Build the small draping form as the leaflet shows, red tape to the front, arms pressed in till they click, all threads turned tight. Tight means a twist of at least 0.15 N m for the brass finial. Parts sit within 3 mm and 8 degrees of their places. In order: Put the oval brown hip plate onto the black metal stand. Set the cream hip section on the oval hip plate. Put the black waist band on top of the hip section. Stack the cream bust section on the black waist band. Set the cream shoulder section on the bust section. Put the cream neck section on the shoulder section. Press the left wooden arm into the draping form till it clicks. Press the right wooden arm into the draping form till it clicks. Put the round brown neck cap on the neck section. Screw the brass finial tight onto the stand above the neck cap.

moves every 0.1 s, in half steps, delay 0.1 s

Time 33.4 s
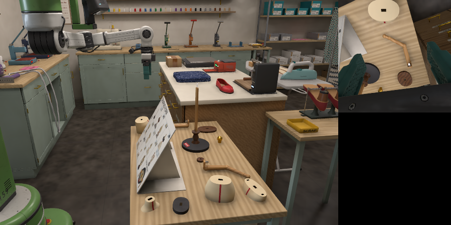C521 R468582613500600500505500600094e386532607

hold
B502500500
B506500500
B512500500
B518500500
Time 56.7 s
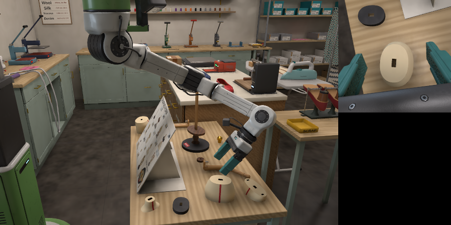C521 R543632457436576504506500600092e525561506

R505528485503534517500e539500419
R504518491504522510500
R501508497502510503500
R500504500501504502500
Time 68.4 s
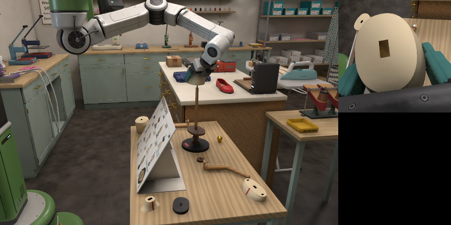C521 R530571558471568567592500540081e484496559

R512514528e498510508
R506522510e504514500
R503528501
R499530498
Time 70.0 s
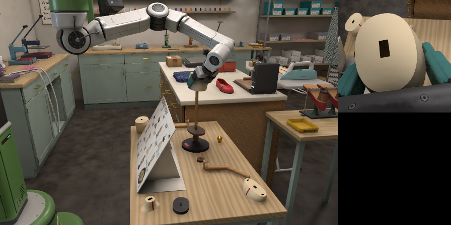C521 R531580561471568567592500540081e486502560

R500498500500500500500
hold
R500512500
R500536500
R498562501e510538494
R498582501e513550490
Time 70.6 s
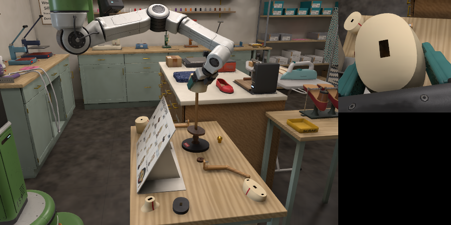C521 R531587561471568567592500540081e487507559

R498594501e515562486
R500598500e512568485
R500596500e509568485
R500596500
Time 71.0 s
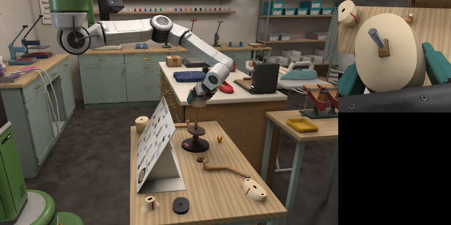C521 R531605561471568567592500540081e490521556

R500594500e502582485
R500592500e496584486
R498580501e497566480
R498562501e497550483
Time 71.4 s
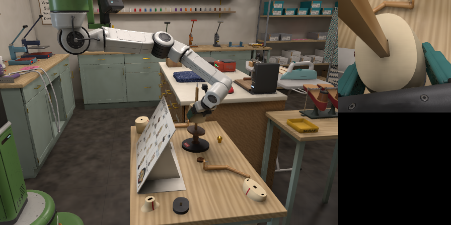C521 R531625561471568567592500540081e490538552

R500544500e495540489
R500530500e494530494
R500514500e496516498
hold
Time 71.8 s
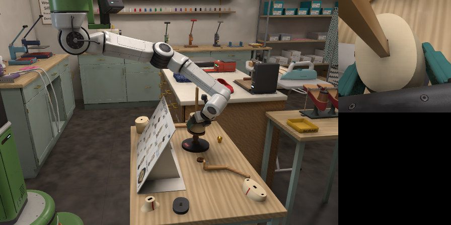C521 R531634561471568567592500540081e489544550

R498500501500500500511
hold
hold
hold
hold
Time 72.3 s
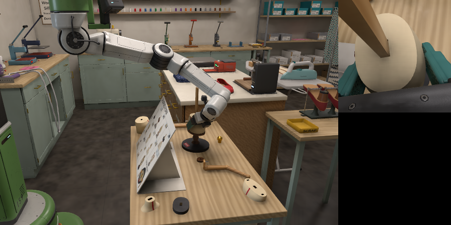C521 R531634561471568567592500540088e489544550

hold
hold
hold
R507480484
R513458468
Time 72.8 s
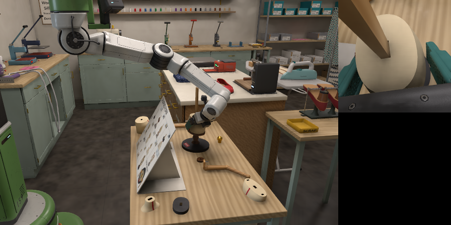C521 R532633560471568567592500540092e489544550

R519436455
R522424451
R515418463
R506422480e504446507
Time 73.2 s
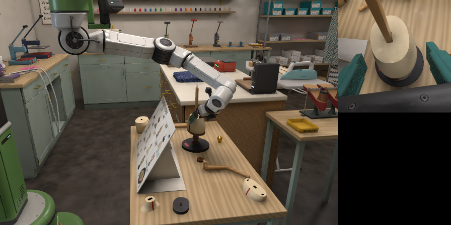C521 R536616550471568567592499539092e492535547

R502438496e500454512
R501458497e500470507
R500480500
R500492500
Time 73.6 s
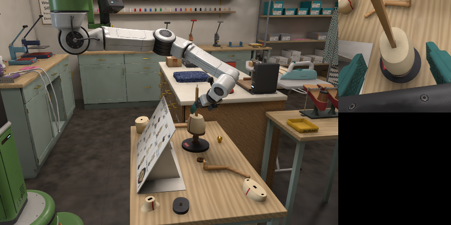C521 R536608550471568567592500540092e492528549

hold
hold
B499498500
B495491500
B491481500
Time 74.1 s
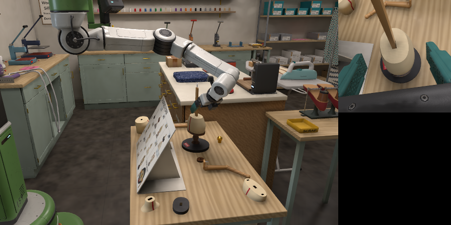C521 R536608548471568567592500540092e491528547

B486472500
B483465500
B480460500
B478457500
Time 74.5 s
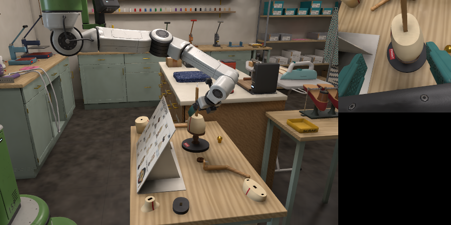C521 R530608532471568567592500540092e486528532

B478457499
B479459499
B481462500
B484468500
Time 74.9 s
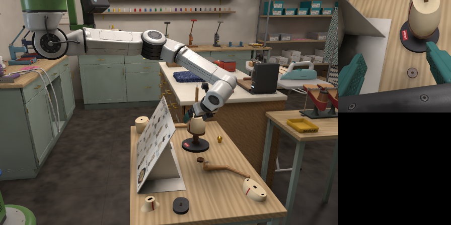C521 R524608513471568567592500539092e480528512

B488476500
B493486500
hold
hold
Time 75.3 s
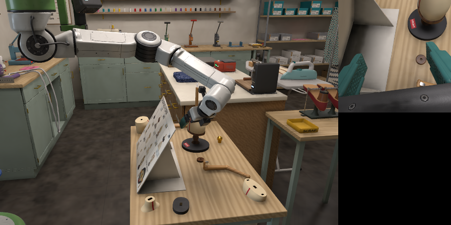C521 R521608505471568568592500539092e477528505

hold
hold
hold
hold
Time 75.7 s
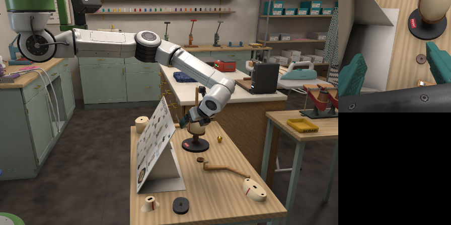C521 R521608505471568567592500539092e477528505

R510512475488504496500
R524528447475510490500
R533542421463516486500
R537550404456520485500e497518502
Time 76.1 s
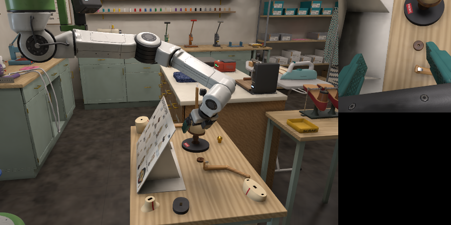C521 R527615493482582554595500531092e477530505

R530554397457522487500e500526496
R519556394464524492500e499530487
R499554397480524494500e506532468
R482554403494524499500e509530450
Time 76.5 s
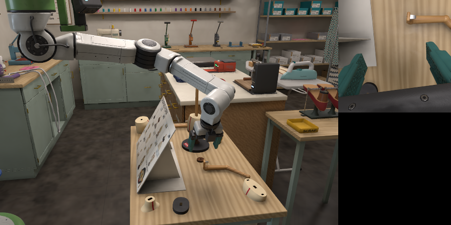C521 R530625474494592538599500517092e477536501

R464552412510522501500
R451548422524522501500
R440544427533522500500
R437542433538520500500
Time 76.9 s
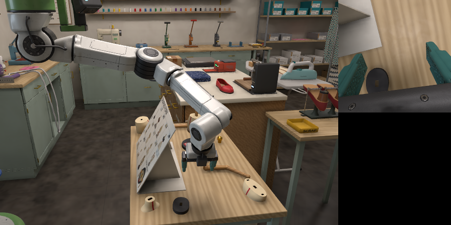C521 R518637454501584555600500498092e479543484

R440538438537518498500
R447532446534516498500
R460524459525512499500e483526416
R474516474518508498500
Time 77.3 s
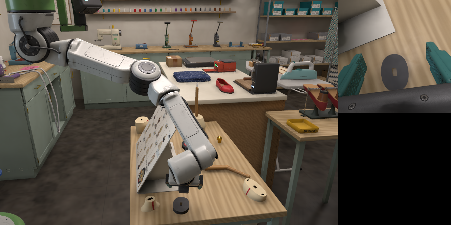C521 R509643445508571570599500488092e477550462

R487506487
R495502496502502499500
hold
hold
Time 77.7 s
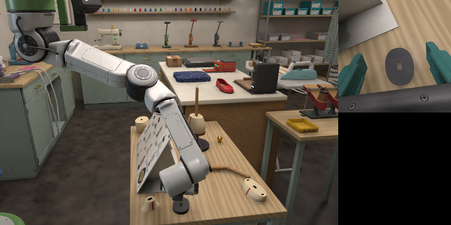C521 R508644443510568573599500486092e476551459

R500520504500500500492
R501544506500500500484
R500558507
R501556506
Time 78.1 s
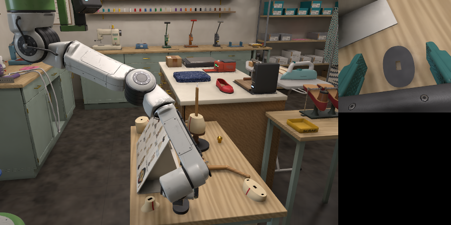C521 R508653444510568573599500486091e473557456

R500546504
R501532502
R500516500
hold
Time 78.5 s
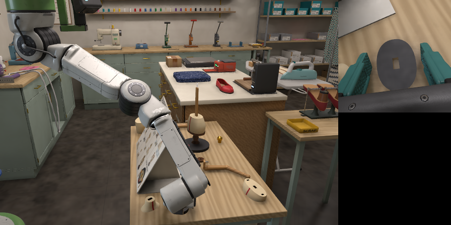C521 R508659445510568573599500486076e469563453

R500500500
R500500500500500500460
R500500500500500500460
R500500500500500500460
R500498500500500500460
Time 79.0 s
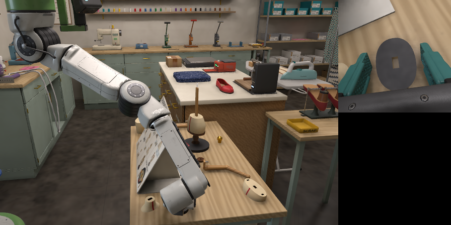C521 R508659445510568573599500486063e469563453

R500498500500500500460
R500498500500500500490
R500500500500500500490
R498500501500500500490
hold
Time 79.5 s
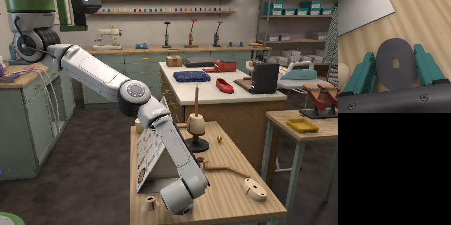C521 R508659445510568573599500486058e469563453

R500498500
hold
hold
hold
R501474502
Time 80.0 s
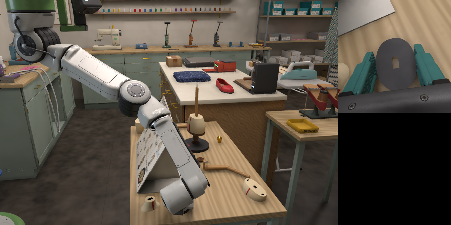C521 R508659445510568573599500486058e469563453

R501448506498498501500e528456530
R509430522494496501500e539436558
R516422542489492502500e540430583
R524424561485488502500e533432602
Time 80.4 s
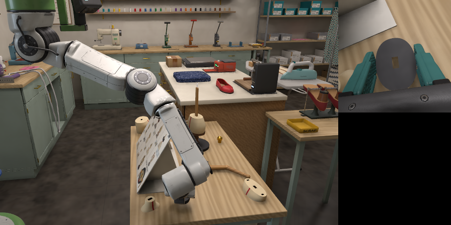C521 R511644451507572569599500490058e477551465

R528430567482488502500e522436607
R530434571480488503500e511440609
R530432571482488502500e502444605
R530432571481486500500e496446596
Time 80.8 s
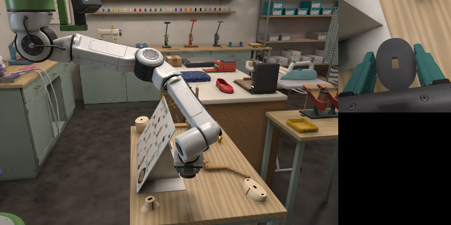C521 R517629466501581558600500499058e480538488

R530434571481488500500
R530434571481488500500
R530432571481488500500
R531432568480488498500
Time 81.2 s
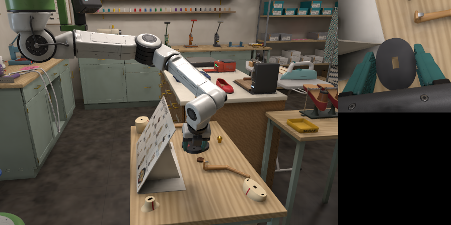C521 R523617479497588547600500507058e476528507

R532434570480488498500e474462568
R532434570482488497500e473462562
R530432571482488497500e473464555
R525432574486488497500
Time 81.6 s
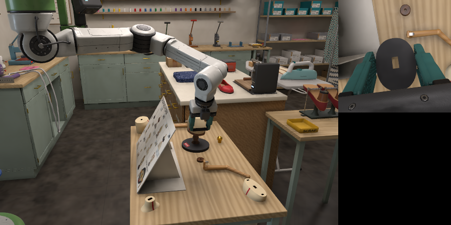C521 R530601496495594533599500517058e470520521

R520434577492486498500
R510436581500486500500
R500438587508488502500
R487440593519488504500e486460516
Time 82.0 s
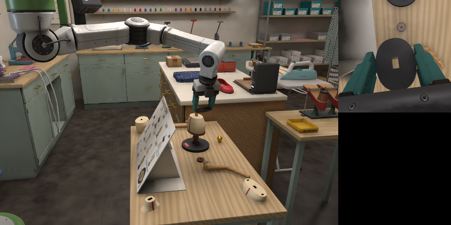C521 R532589512492594532597500525058e465514529

R478444596527486509500e488456507
R467448594535486511500e491456501
R459452596539488513500
R458454587540490515500
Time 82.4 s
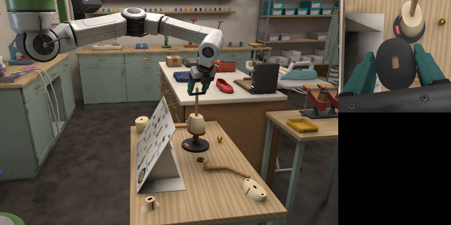C521 R525578532481583552594500534058e462505530

R462460575535490514500
R473470555528492511500
R481480538519496507500
R490490518510498505500
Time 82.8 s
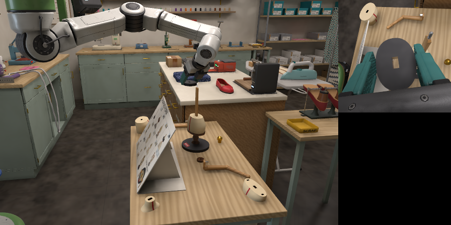C521 R519571545472569566592500539058e462502530

hold
hold
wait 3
R499502498
hold
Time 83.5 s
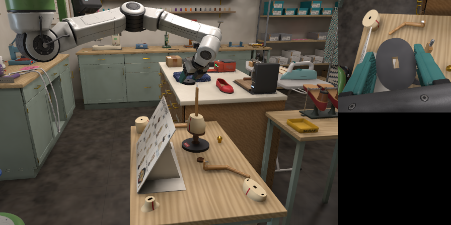C521 R519571546471568567592500540058e462502530

hold
R500498500
hold
R509500511
R522502528
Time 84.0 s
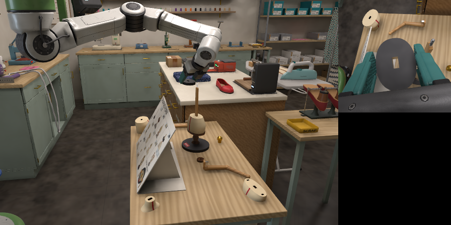C521 R519571546471568567592500540058e462502530

R537504545e516518483
R547504556e520522476
R545504554
R534508543
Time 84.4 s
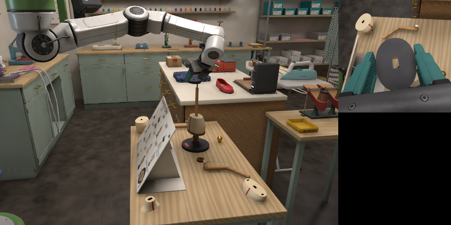C521 R529572558470568567591501540058e467508525

R520514525
R508520509
R503526501
R502528499
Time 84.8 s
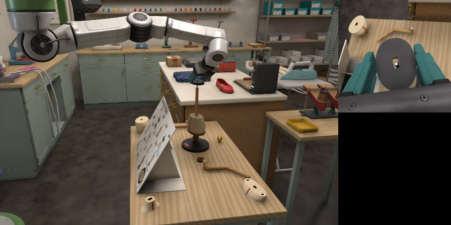C521 R531577560471568567592500540058e469512523

R500526500
R500520500
R499514498499500498500
R499506498
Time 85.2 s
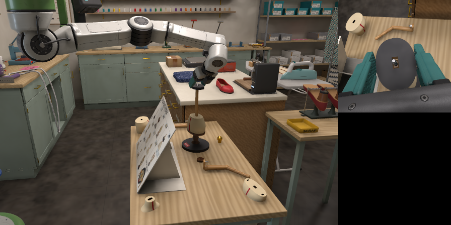C521 R531581560471568567592500540058e469515523

hold
hold
hold
R500524500
R500554500
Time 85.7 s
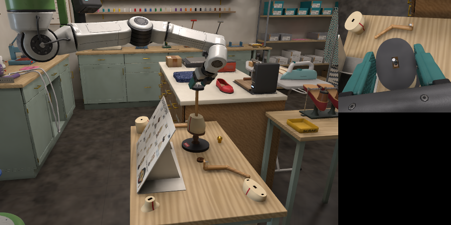C521 R531582560471569567592500540058e469517523

R500580500
R500592500
R500598500
R499594498
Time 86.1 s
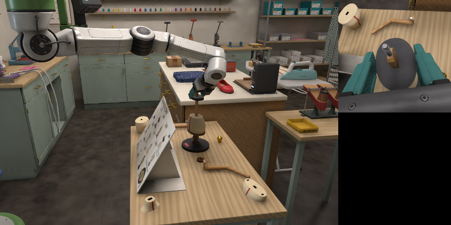C521 R531602560471568567592500540058e471530518

R500576500
R502558499
R502538499
R498524501
